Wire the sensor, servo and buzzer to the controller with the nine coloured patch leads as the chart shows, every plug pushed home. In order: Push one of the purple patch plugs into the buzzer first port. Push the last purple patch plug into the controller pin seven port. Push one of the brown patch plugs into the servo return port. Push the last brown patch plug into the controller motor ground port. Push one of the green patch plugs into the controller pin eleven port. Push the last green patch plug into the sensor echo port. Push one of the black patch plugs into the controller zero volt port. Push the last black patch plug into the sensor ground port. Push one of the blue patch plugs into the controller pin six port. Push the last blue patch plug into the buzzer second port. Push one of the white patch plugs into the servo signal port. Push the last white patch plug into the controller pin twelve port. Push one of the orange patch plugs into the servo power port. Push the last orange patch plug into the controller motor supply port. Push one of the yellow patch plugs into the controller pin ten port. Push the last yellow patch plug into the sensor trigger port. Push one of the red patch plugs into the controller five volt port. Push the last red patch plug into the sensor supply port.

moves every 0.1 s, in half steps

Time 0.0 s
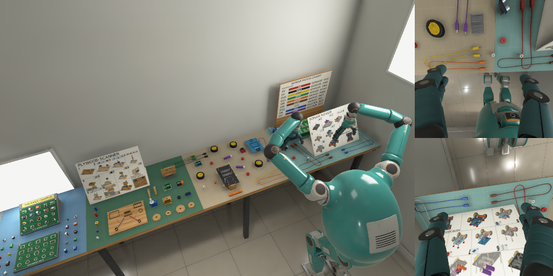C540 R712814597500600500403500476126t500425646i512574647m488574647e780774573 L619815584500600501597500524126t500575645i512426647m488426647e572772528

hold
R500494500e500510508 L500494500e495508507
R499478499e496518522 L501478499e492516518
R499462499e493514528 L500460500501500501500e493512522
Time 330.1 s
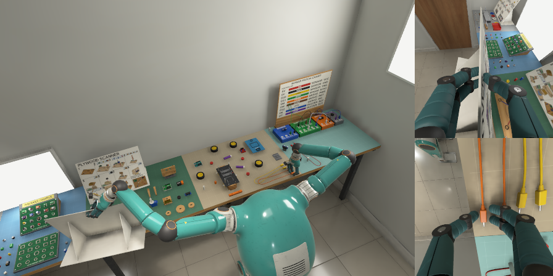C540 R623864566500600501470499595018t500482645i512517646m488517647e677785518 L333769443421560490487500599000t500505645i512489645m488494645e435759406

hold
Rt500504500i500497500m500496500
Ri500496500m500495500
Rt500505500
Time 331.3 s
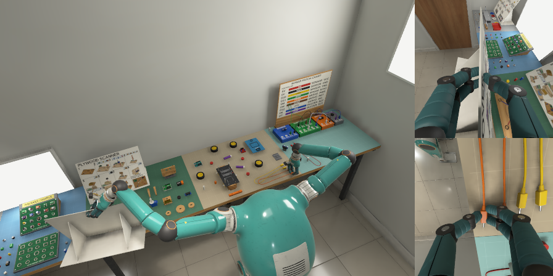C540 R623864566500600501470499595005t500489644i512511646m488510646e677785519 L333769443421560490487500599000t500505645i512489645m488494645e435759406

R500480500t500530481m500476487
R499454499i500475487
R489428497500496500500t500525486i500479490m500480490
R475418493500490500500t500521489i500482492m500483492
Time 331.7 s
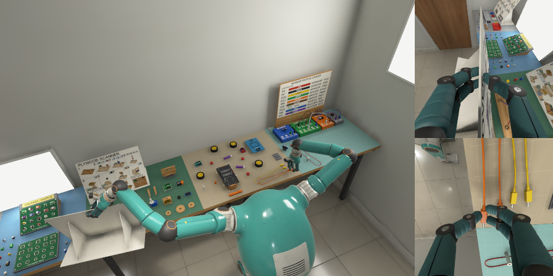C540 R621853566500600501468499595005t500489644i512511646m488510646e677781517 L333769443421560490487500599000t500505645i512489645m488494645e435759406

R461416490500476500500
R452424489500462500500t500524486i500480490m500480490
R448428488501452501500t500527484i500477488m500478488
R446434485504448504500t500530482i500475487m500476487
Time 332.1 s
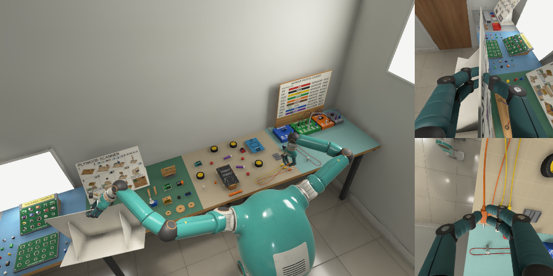C540 R611837563499600502442498581005t500489644i512511646m488510646e675785522 L333769443421560490487500599000t500505645i512489645m488494645e435759406

R441436483507444507500
R434436481508442512500
R425438479509442519500t500529482
R415438477509444525500
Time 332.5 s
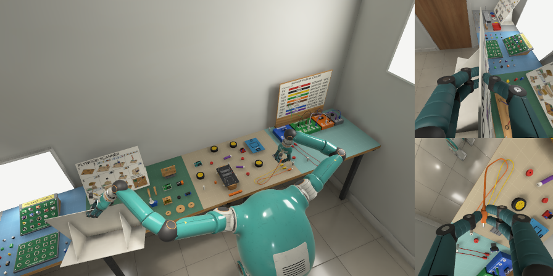C540 R595823559486599505414485549005t500489644i512511646m488510646e670791531 L333769443421560490487500599000t500505645i512489645m488494645e435759406

R408434476507446531500t500527484i500477488m500477489
R408430476505452536500t500528483i500476487m500477488
R409420477505464547500t500529482i500475486m500476487
R415410477503476560500
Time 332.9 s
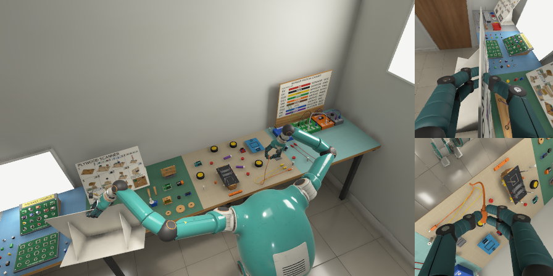C540 R574806554456590501412456519005t500489644i512511646m488510646e661796540 L333769443421560490487500599000t500505645i512489645m488494645e435759406

R430396480499486574500
R444384483497494583500
R454380488500496586500
R455378489504494585500
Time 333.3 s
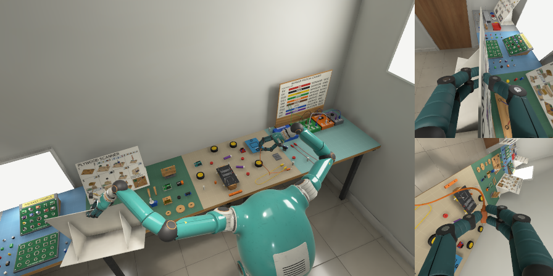C540 R561780550412548498452413513005t500489644i512511646m488510646e661805540 L333769443421560490487500599000t500505645i512489645m488494645e435759406

R458378489519490577500
R459380491535486565500
R466378493553486552500
R473376494569490537500
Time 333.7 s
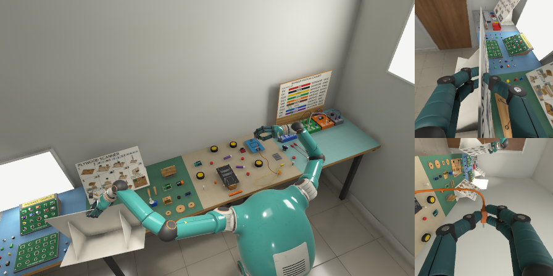C540 R552752548400508495494402480005t500489644i512511646m488510646e649814547 L333769443421560490487500599000t500505645i512489645m488494645e435759406

R489376499580498517500
R504380507582506501500
R516386515581516491500
R526396523576524485500
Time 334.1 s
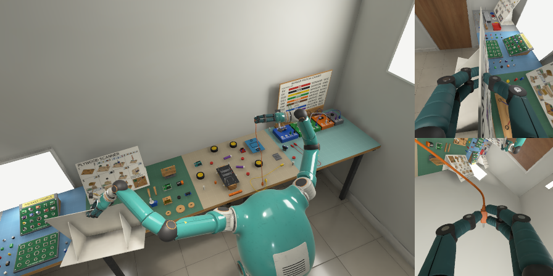C540 R553727551401509506489431428005t500489644i512511646m488510646e640793553 L333769443421560490487500599000t500505645i512489645m488494645e435759406

R531406528566530481500
R534414531559532479500
R539424535552534477500
R543432539545536475500
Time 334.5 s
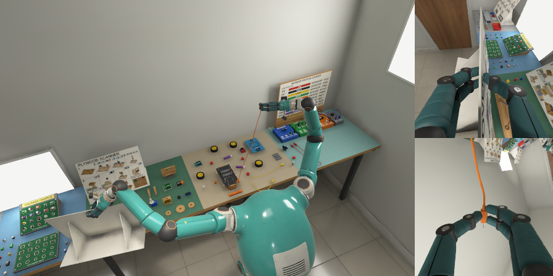C540 R562709559408518535461471413005t500489644i512511646m488510646e639771549 L333769443421560490487500599000t500505645i512489645m488494645e435759406

R549442548538540474500
R555454555534542475500
R562468563527544476500
R567480568519546480500
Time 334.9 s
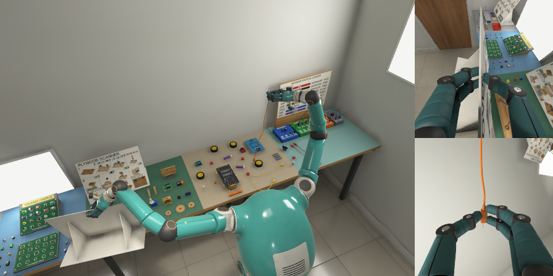C540 R575700572428523565433500426005t500489644i512511646m488510646e640758542 L333769443421560490487500599000t500505645i512489645m488494645e435759406

R570490571511544488500
R566496570504540496500
R559498562500532500500
R554498556500522500500
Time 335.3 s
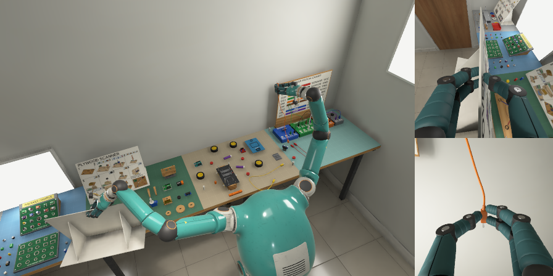C540 R588699585447523582417504445005t500489644i512511646m488510646e643756540 L333769443421560490487500599000t500505645i512489645m488494645e435759406

R547500549500512500500t500527485i500476487m500477488
R542502543t500521489i500480490m500481491
R542500540t500520490i500481491m500483492
R538500539
